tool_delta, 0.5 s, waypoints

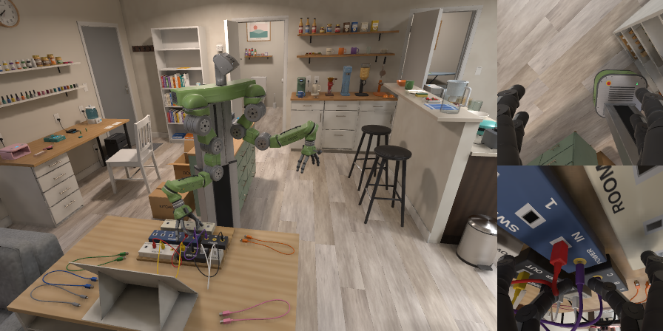R -331 919 1153, 39 86 -33, 64 1 77, 126, tips 18 -83 143, 18 79 144, -18 17 147, -18 -18 146. L 347 752 1548, 0 100 0, -79 0 -61, 126, tips 18 74 147, 18 -74 147, -18 -74 147, -18 74 147. Base. Camera 1775, -2 43 90, 100 4 0

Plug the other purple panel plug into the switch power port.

R497500497500501500500t500500500i500504498m500501500r500500500 L500500500 B500500500
